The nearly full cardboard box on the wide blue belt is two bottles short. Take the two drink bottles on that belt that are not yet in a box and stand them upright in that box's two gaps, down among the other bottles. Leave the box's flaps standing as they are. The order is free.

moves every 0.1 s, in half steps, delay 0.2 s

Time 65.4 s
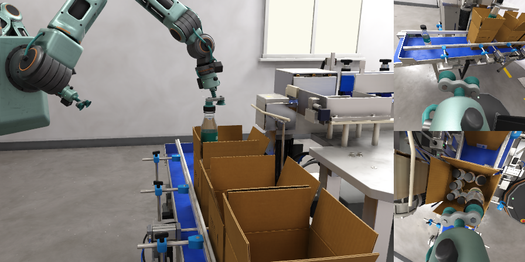C515 R516556523527596500424521439000e443452515 L386567595582556484476508403040e299479630

R498544500
R498546500
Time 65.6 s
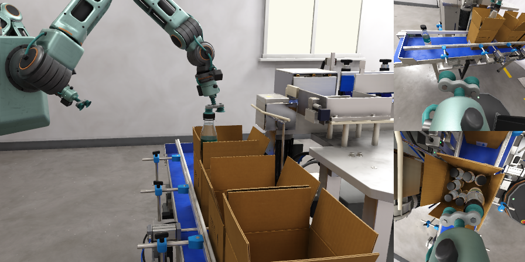C515 R516561523526596499424520438000e446455517 L386567595582556484476507403040e299479630

R498548500
R498554500
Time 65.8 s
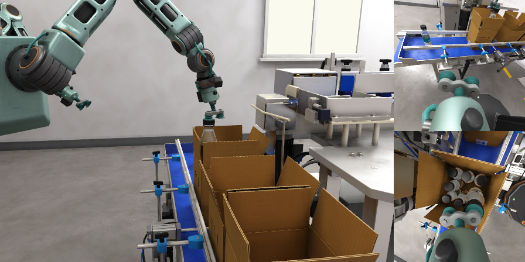C515 R515566523526596499424520439000e449457518 L386567595582556484476507403040e299479630

R500558498502500496500
R500562498
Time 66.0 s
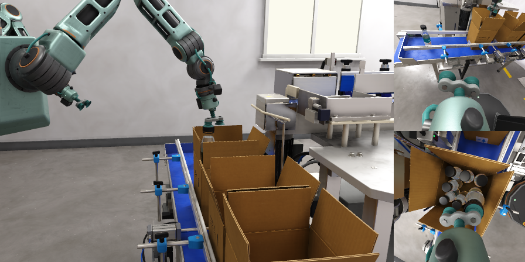C515 R515574523526596499424520438000e452461520 L386567595582555484476507403040e299479630

R500564500
R500564500
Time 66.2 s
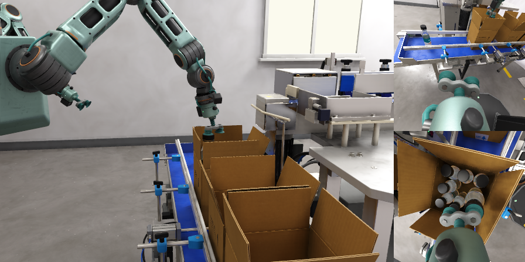C515 R515581523526597499424519438000e455465522 L386567595582556484476507403040e299479630

R500558500e531542509
R500552500504500496500e528538507
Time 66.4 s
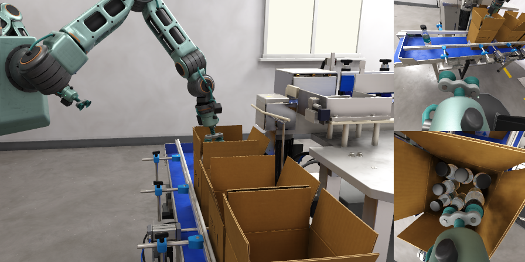C515 R515587522526597499424519438000e459470523 L386567595582556484476507403040e299479630

R500544498e522534506
R500534500e513528507
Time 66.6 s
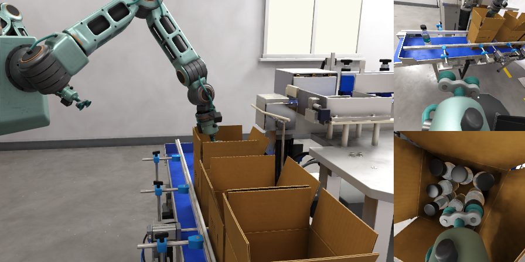C515 R516593523525597499424519438000e462475524 L386567595582555484476508403040e299479630

R500524500e510520505
R498512500e506510503
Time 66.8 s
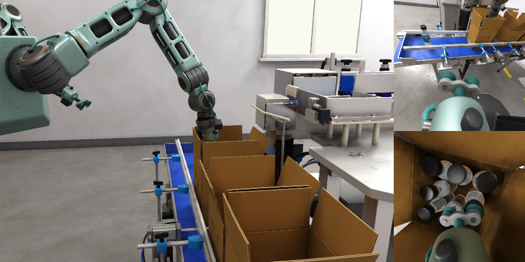C515 R516597523525597499424519438000e464478525 L386567595582556484476507403040e299479630

Re502502500
R500498500503502494500
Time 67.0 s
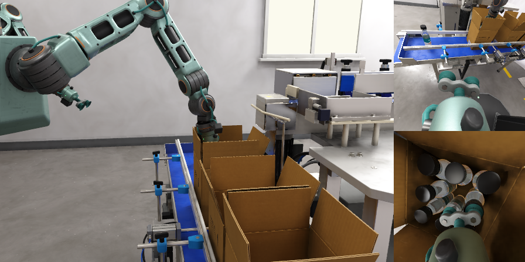C515 R516599523525597499424519438000e465480525 L386567595582556484476507403040e299479630

hold
R500498500503500494500
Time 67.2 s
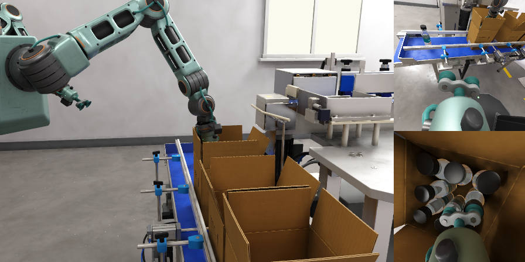C515 R515599523525597499423519439000e465480526 L386567595582555484476508403040e299479630

R500500500498500498530
hold
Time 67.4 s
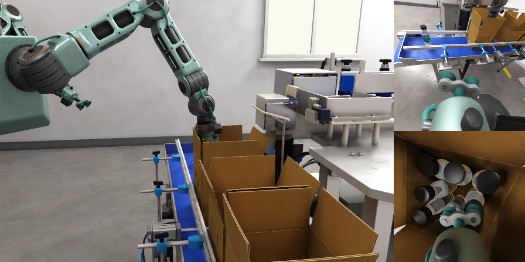C515 R515599523525597499423519439000e465480526 L386567595582555484476507403040e299479630

hold
hold
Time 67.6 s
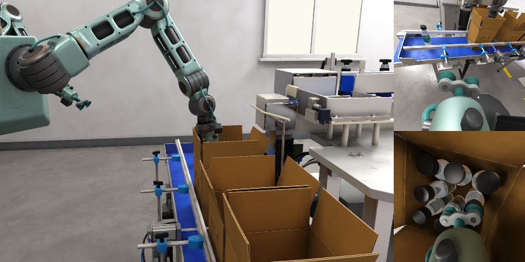C515 R515599523523597497423517438040e464480526 L386567595582555484476507403040e299479630

hold
hold
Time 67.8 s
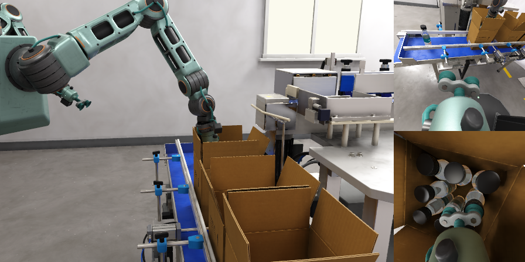C515 R515599523525597498423518439040e464480526 L386567595582555484476508403040e299479630

R500498500
R500482500
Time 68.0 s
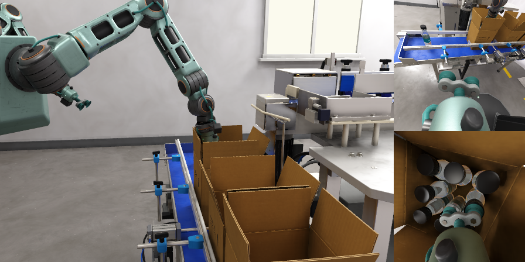C515 R515599523525597498423519439040e464480526 L386567595582555484476508403040e299479630

R502460500
R502432500
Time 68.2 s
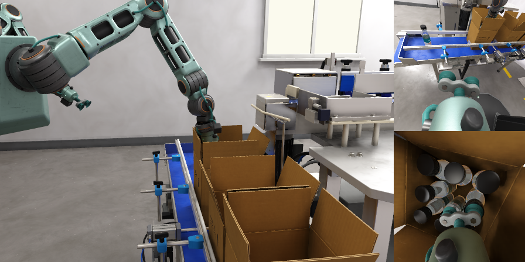C515 R516598523525597498423519439040e464478526 L386567595582556484476507403040e299479630

R502412500500500498500
R502404498e456432474
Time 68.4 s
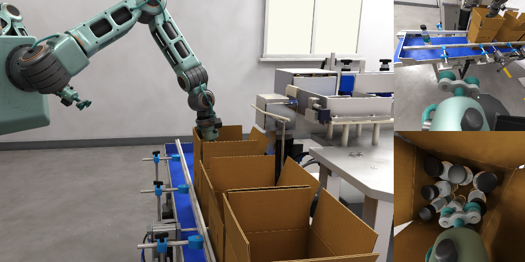C515 R516591523526597498423519439040e461473525 L386567595582556484476507403040e299479630

R502402500500500498500e454436474
R501404508500498496500e450442477
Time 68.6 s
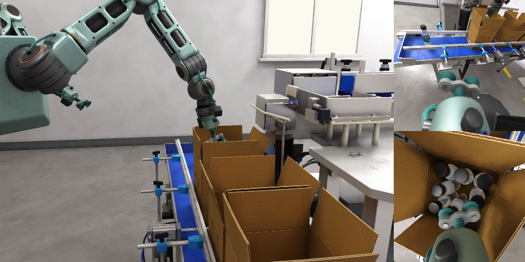C515 R516580523527596498424520439040e456466522 L386567595582555484476507403040e299479630

R498410522500492496500
R491438553502480498500
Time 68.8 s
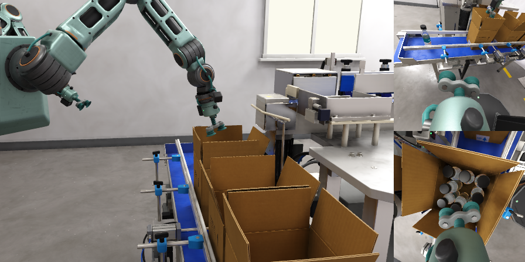C515 R516570523528596499424522438040e450459519 L386567595582555484476507403040e299479630

R484466587504470498500
R481488603506466499500
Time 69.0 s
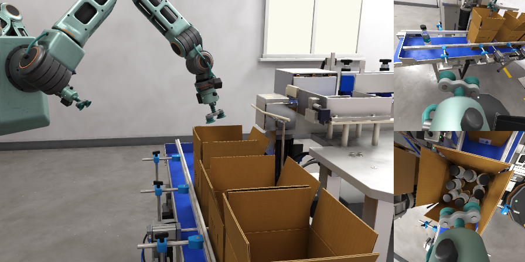C515 R515562528529596502429523433040e446455519 L386567595582555484476508403040e299479630

R480500607506464497500
R479504604507462495500
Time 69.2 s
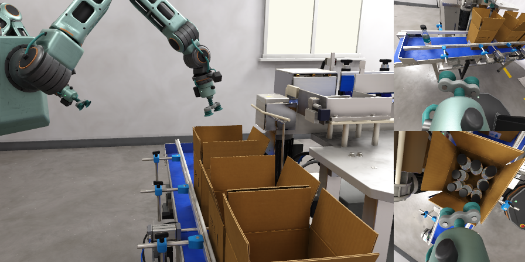C515 R513560539529595507438525425040e443456522 L386567595582555484476507403040e299479630

R478506606509462495500
R479510604509464495500
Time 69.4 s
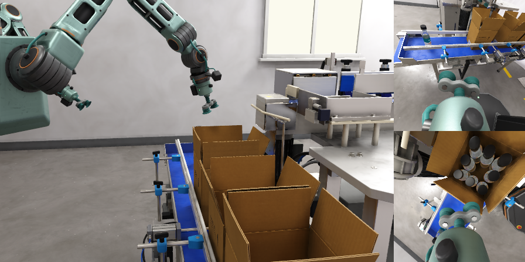C515 R510561554530594515453528416040e441457525 L386567595582556484476507403040e299479630

R479514604507464493500
R478520606507464491500
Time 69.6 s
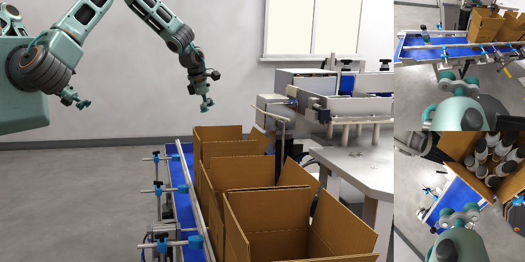C515 R508562562529594520462531413040e440459529 L386567595582555484476508403040e299479630

R479526604507464489500
R479532603507466489500
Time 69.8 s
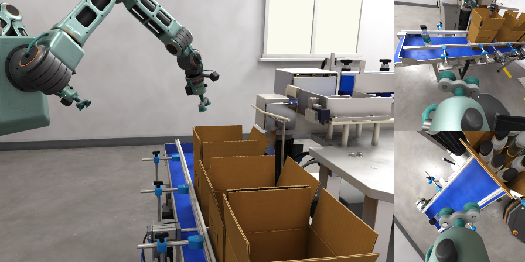C515 R506564574529592526475533409040e439463533 L386567595582556484476508403040e299479630

R479536603509466487500
R479538601509466487500
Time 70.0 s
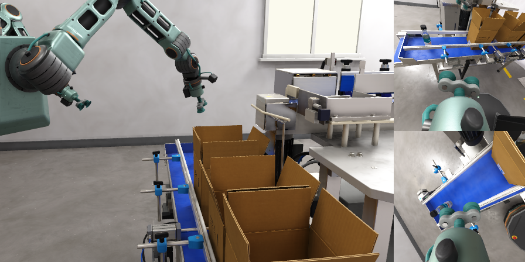C515 R503568588529590533492537407040e439467538 L386567595582555484476508403040e299479630

R479538599507468487500
R481538599507468485500
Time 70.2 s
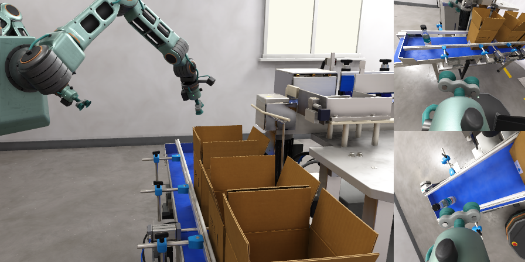C515 R500572599529587539506539408040e438473543 L386567595582556484476508403040e299479630

R481538601508468483500
R481540601508470483500
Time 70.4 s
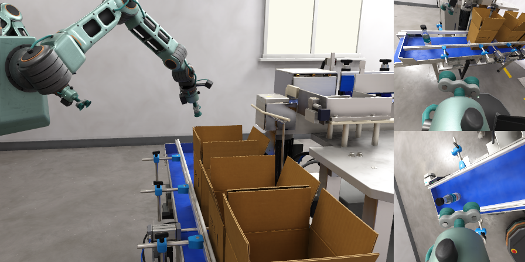C515 R498576610529585545519541411040e438479547 L386567595582556484476508403040e299479630

R479540599508470481500
R482536591508472481500
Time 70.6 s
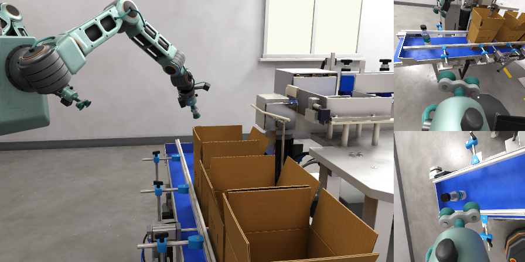C515 R496580618529583549528541413040e437487552 L386567595582556484476508403040e299479630

R483532581508476483500
R489522559505484486500
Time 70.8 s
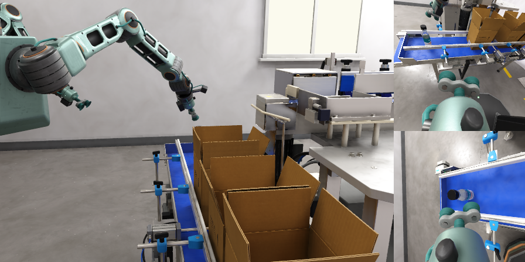C515 R493585630529579555543541419040e436494555 L386567595582555484476507403040e299479630

R494516540503488490500
R498506518
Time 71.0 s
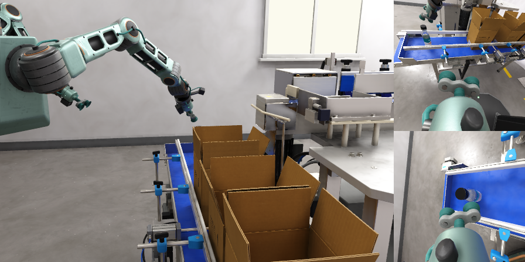C515 R492586635529577557548540422040e436500557 L386567595582556484476507403040e299479630

R500502504
R502498500502500500500
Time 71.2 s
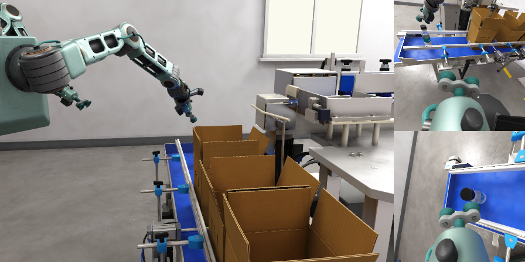C515 R492588638529576558551539423040e436503558 L386567595582555484476507403040e299479630

hold
R504502502500500500460
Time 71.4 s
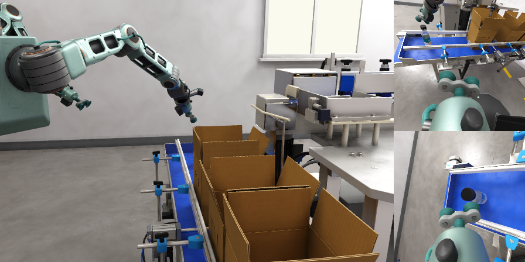C515 R492587638529576558551540423040e436503558 L386567595582555484476508403040e299479630

R513510517
R523520532502500498500
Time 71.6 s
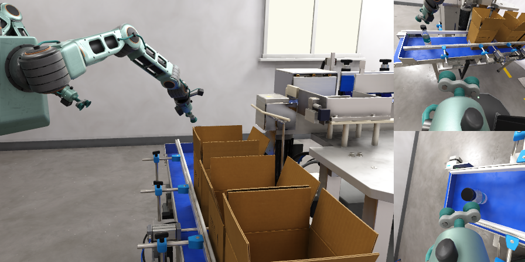C515 R492588638529576558551540423040e436503558 L386567595582555484476507403040e299479630

R527528539
R525530536
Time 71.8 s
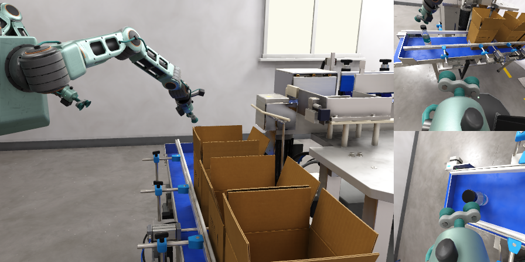C515 R495589642529576559551540424000e439509558 L386567595582555484476508403040e299479630

R516526524
R507522511
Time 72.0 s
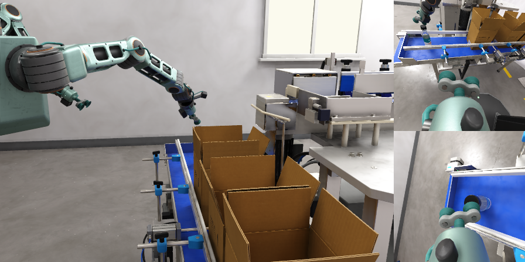C515 R498594646529576559551540424000e442518557 L386567595582556484476507403040e299479630

R503516510
R503514512
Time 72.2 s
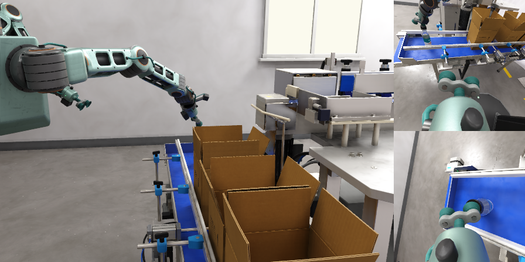C515 R498595647529575559551540424000e444523557 L386567595582556484476507403040e299479630

R502512504496500504500
R499510494491500505500
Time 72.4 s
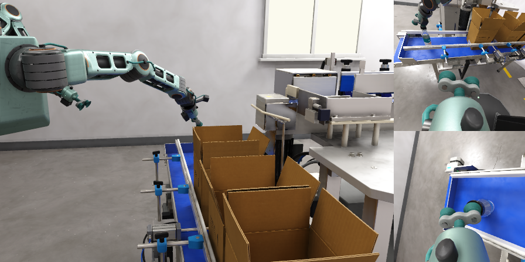C515 R498596648529575559551540424000e445527556 L386567595582555484476508403040e299479630

R493508487489500507500
R489508483487500509500
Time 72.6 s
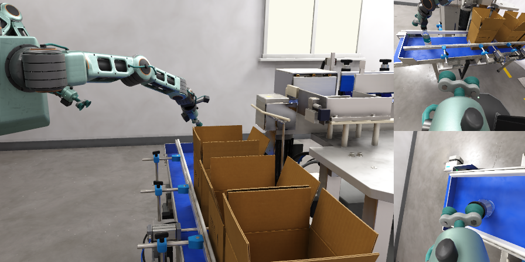C515 R499597648528578556550538422000e445529555 L386567595582555484476507403040e299479630

R487508483485500509500
R488510481485500509500
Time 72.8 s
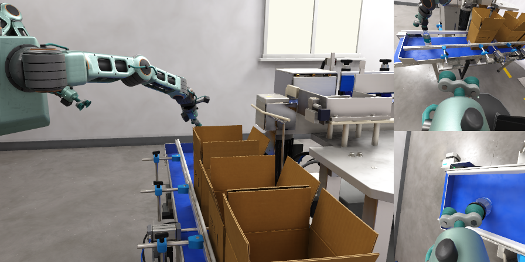C515 R497598646526581553549536421000e446529555 L386567595582555484476508403040e299479630

R490510481485500509500
R491508483487500509500
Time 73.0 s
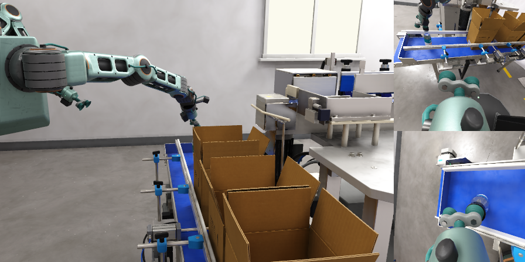C515 R496599644523585548548533419000e446528555 L386567595582555484476507403040e299479630

R495502493495500506500
R498500498
